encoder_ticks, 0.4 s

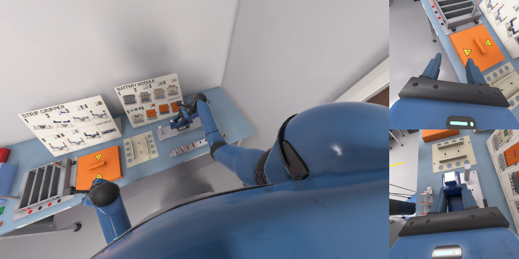R joints 8 26 76 51 -103 96, 591 -113 139, 2 76 -65, 100 -3 0, 36. L joints 0 -23 142 -37 -87 -134, 365 352 180, 43 61 -67, 82 -57 0, 59. Torso joints 745. Base. Camera 95 -29 809, 51 -22 -83, -41 -91 0
2135,2346,2917,2630,878,3139,36,2052,1786,3658,1624,1061,525,59,745,0,0,2048

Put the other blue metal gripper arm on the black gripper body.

2116,2360,2895,2626,898,3143,0,2054,1786,3658,1625,1063,524,59,746,0,0,2048
